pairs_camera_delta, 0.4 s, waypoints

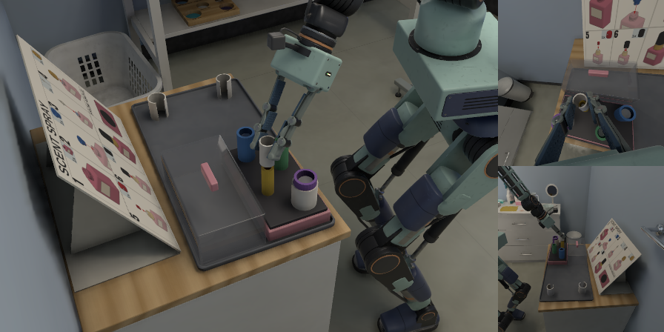R 35 -39 974, -41 88 24, -72 -47 52, 28. Camera 803, -3 -72 -69

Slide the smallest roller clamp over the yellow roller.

position x=+0 y=+7 z=+0 rotation rx=+0.2 ry=+0.4 rz=+0.0 grip=-3
